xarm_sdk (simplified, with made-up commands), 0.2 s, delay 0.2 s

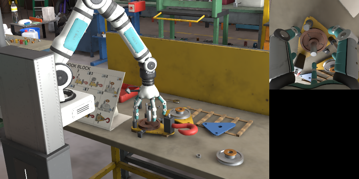R 434 -204 89, 0 0 -100, 95 -31 0, 127, tips 0 -72 147, 68 -22 147, 42 58 147, -42 58 146, -68 -22 147. Base. Camera -907 -1144 833, 74 57 -35, 59 -80 -4
arm.set_servo_cartesian([434.2, -204.1, 88.6, -179.7, -0.2, 72.2])
arm.set_gripper_position(685)
arm.move_thumb(0.0, -72.1, 146.8)
arm.move_index(68.3, -22.0, 146.6)
arm.move_middle(42.2, 57.7, 146.6)
arm.move_ring(-41.9, 58.1, 146.4)
arm.move_little(-67.9, -22.3, 146.8)
base.move(0.0, 0.0, 0.0)

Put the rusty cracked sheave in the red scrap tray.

arm.set_servo_cartesian([433.8, -203.7, 42.5, -180.0, -0.2, 72.2])
arm.set_gripper_position(686)
arm.move_thumb(0.0, -72.2, 146.8)
arm.move_index(68.7, -22.0, 146.6)
arm.move_middle(42.4, 57.9, 146.5)
arm.move_ring(-42.5, 57.8, 146.3)
arm.move_little(-68.3, -22.5, 146.7)
base.move(0.0, -0.1, 0.0)
